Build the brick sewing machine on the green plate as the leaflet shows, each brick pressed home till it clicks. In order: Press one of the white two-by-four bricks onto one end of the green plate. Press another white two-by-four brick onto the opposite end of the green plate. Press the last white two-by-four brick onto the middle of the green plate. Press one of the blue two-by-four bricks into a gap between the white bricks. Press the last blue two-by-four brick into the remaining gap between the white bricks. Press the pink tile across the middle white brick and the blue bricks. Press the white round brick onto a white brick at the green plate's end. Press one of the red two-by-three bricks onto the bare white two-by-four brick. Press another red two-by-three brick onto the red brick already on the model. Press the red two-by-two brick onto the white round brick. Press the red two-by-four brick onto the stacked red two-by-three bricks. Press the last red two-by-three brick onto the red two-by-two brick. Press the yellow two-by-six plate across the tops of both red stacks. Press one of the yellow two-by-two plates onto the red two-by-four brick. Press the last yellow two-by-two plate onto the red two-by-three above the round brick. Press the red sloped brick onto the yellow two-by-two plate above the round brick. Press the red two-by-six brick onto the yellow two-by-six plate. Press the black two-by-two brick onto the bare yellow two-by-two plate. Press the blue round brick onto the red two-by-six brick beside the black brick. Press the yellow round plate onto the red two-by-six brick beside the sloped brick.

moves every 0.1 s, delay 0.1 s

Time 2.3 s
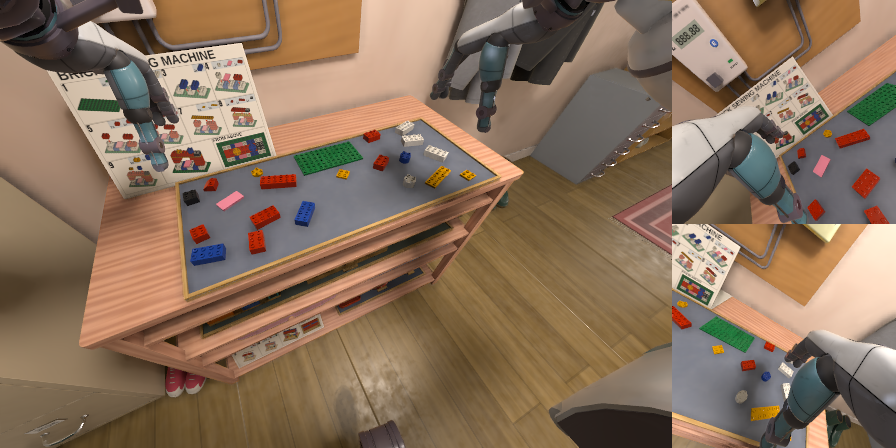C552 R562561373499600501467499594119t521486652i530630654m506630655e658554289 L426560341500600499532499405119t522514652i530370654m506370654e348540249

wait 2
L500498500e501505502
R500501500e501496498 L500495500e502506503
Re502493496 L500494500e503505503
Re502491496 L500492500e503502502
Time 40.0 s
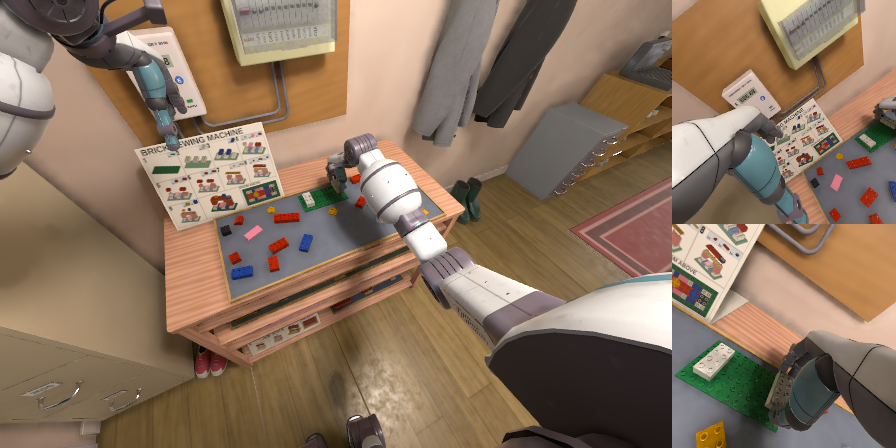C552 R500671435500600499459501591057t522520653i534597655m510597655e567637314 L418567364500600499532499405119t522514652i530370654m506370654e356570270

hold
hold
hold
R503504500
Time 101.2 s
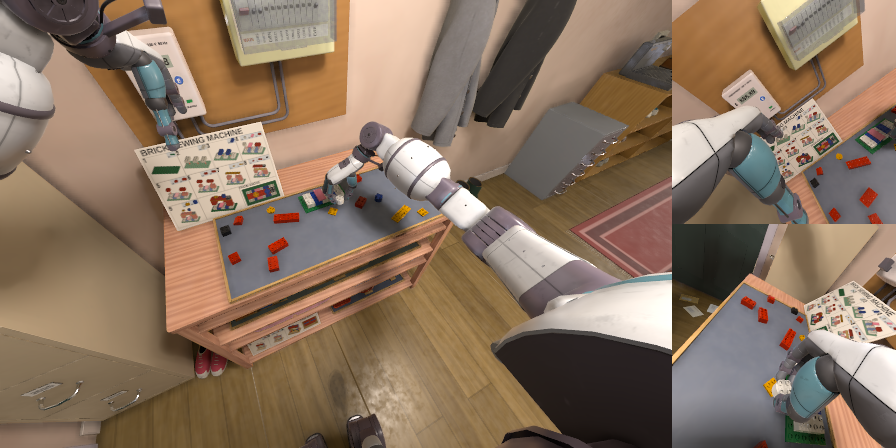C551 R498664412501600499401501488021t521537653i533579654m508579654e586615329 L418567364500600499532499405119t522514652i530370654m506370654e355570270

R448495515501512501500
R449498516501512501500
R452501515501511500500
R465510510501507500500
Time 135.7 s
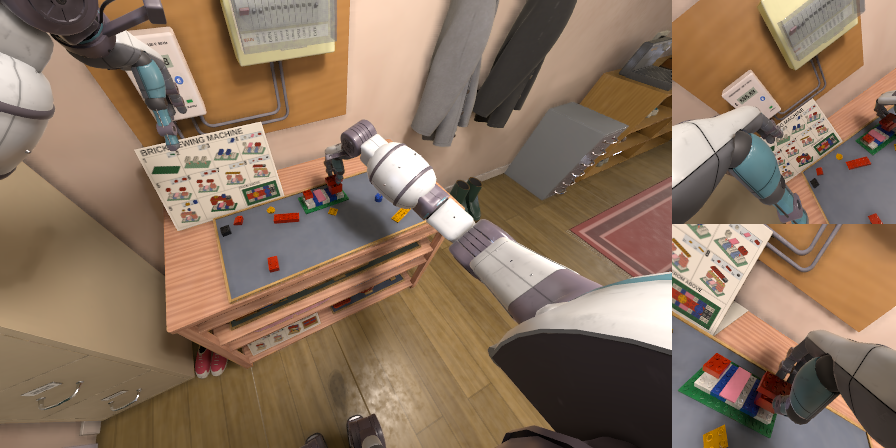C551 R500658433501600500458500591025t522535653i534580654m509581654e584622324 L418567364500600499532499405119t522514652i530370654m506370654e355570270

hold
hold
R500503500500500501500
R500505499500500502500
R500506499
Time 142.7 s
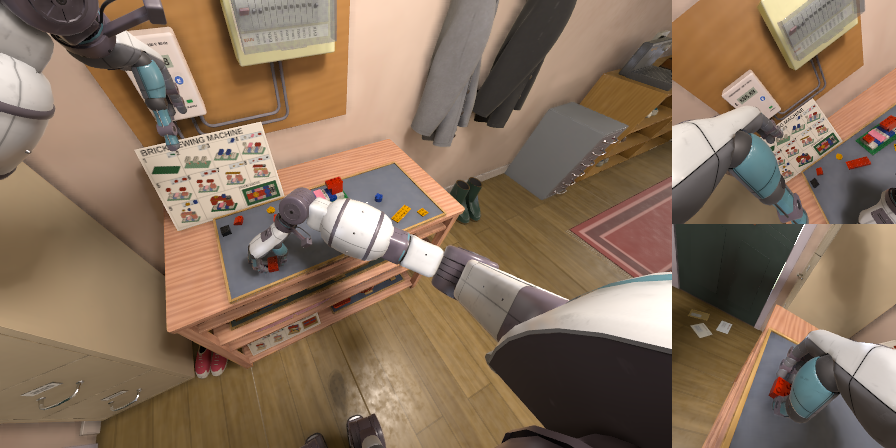C552 R448678348500600500404500472028t522534653i534583655m509582655e574634315 L418567364500600499532499405119t522514652i530370654m506370654e355570270

R500498501t504535487i498483495m499483493
R502488505500502500500
R504479511500505500500t503534487i498482495m499483493
R507478520500511500500
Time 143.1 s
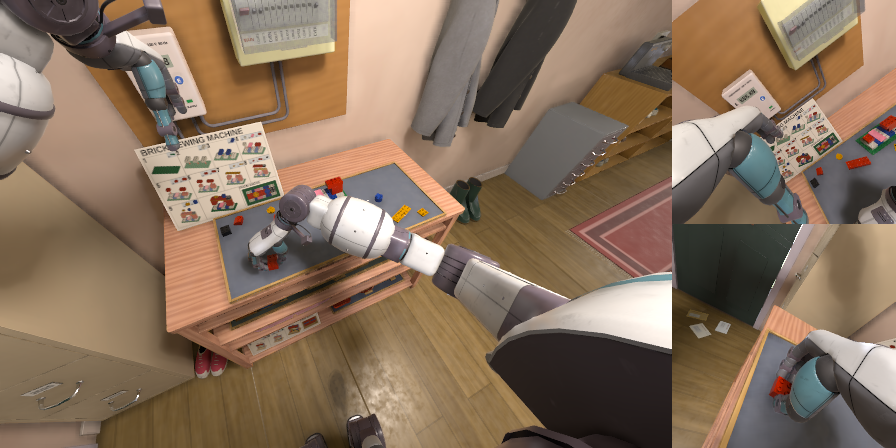C552 R449672351500600500403500477025t522537653i534583654m509582654e575633316 L418567364500600499532499405119t522514652i530370654m506370654e355570270

R510482528500517500500
R511485533500520500500
R511487534500520500500
R511490534500519500500
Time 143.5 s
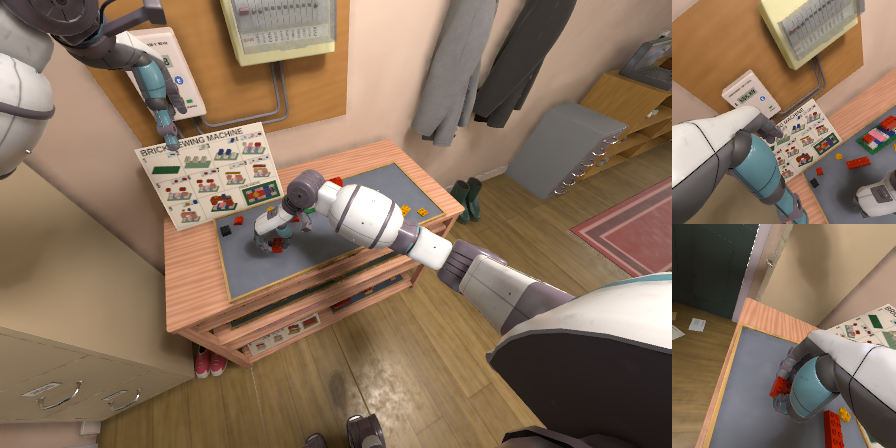C552 R453666363500600499400500502025t521537653i534582654m509582654e578631317 L418567364500600499532499405119t522514652i530370654m506370654e355570270

R512491535500519500500
R512491535501520500500
R511491534501520500500
R511492534501520500500
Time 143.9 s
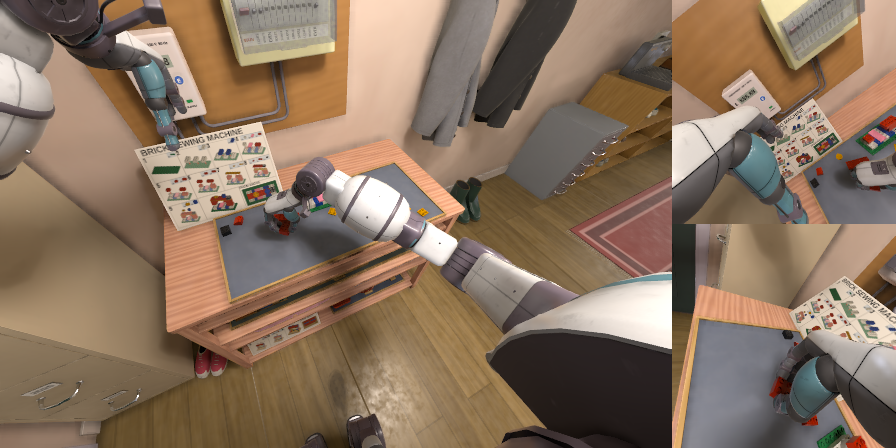C552 R458662378500600499405500531025t521537653i534582654m509582654e579630317 L418567364500600499532499405119t522514652i530370654m506370654e355570270

R511491534501519500500
R511491534501519500500
R511491535501520499500
R511491535500520499500
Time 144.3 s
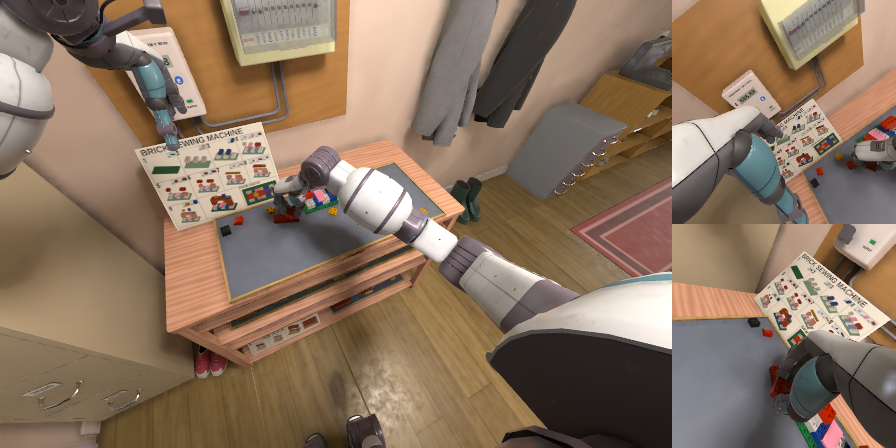C552 R463659393500600499418500557025t521537653i534582654m509582654e578630318 L418567364500600499532499405119t522514652i530370654m506370654e355570270

R511491535501519500500
R511492535501519500500
R511493534501520499500
R511495535501520499500
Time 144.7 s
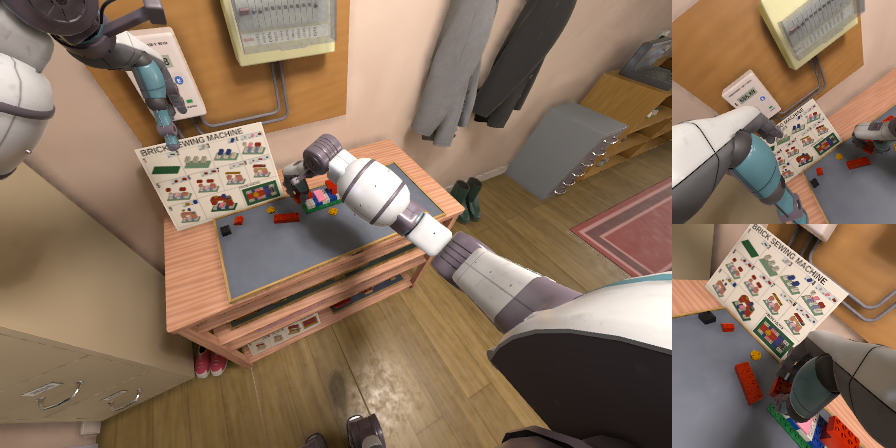C552 R469655409500600499441501581025t521537653i534582654m509582654e573629321 L418567364500600499532499405119t522514652i530370654m506370654e355570270

R511498534501519499500e488495508
R508507527501514499500
R506514518501509499500
R503512509
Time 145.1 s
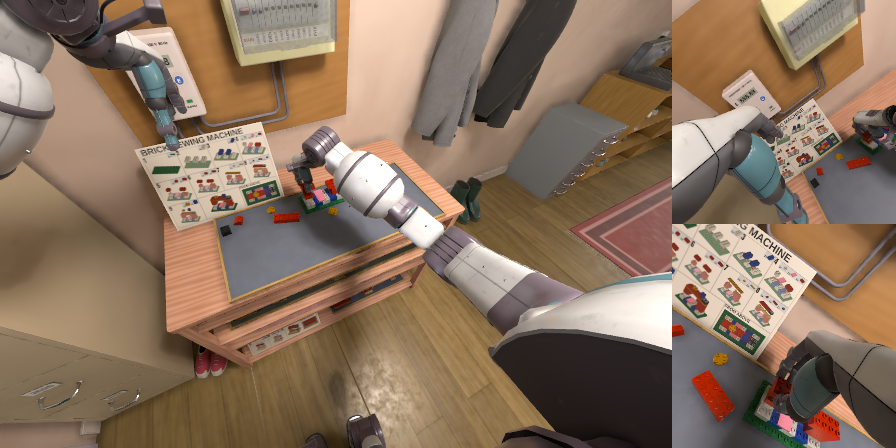C552 R472657419500600499456501590025t521537653i534582654m509582654e569628323 L418567364500600499532499405119t522514652i530370654m506370654e355570270

R500504502501501500500
hold
hold
R500500500
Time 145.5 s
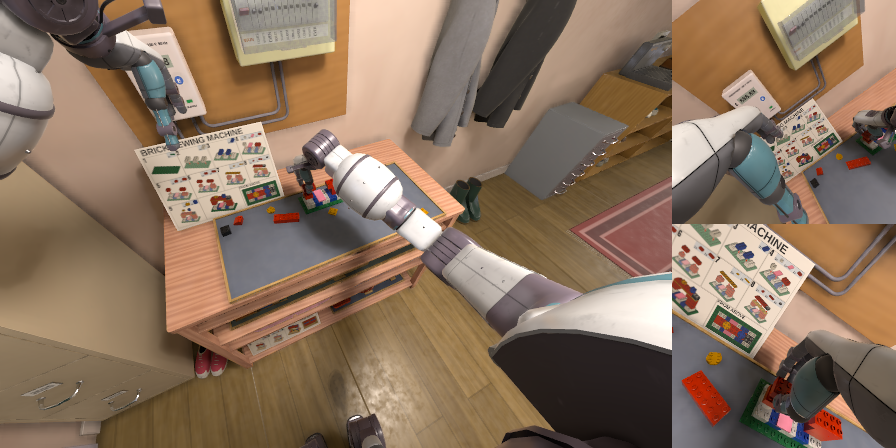C551 R472658420500600500457500590025t521537653i534582654m509582654e569628323 L418567364500600499532499405119t522514652i530370654m506370654e355570270

hold
R501502500
R502504498500500501500
R502505498500499502500t505533487
R501505499
